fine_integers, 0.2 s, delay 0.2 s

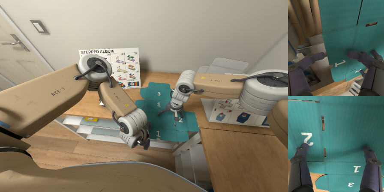R 423 -88 15, 7 1 -100, -10 100 0, 126, tips 0 -75 146, 0 75 147. L 282 21 1, 36 -28 -89, 93 8 35, 47, tips 0 32 130, 0 -31 130. Base. Head 12 50. Camera 94 16 574, 63 13 -77, 21 -98 0
42322,-8766,1545,-1499,30695,63,12610,0,-7508,14617,0,7456,14662,28193,2090,64,18593,19237,715,4696,0,3214,13014,0,-3141,13039,0,0,0,2077,8737

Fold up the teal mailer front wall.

42348,-8919,614,-1508,30672,56,11796,0,-7242,14754,0,7262,14759,30313,2183,687,18248,18616,-366,4716,0,3283,13042,0,-3149,13030,-13,-8,-1,2074,8736
